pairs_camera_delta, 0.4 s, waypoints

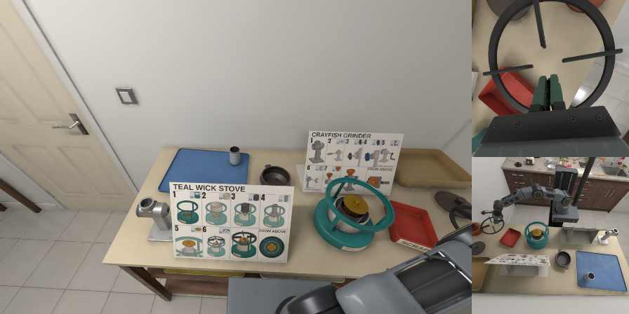R 839 260 603, 40 49 77, 50 59 -63, 6. Base. Head 2 43. Camera 751, 0 -73 -68

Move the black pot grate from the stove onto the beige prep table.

position x=+13 y=+67 z=+60 rotation rx=-0.2 ry=+2.0 rz=+1.3 grip=-6
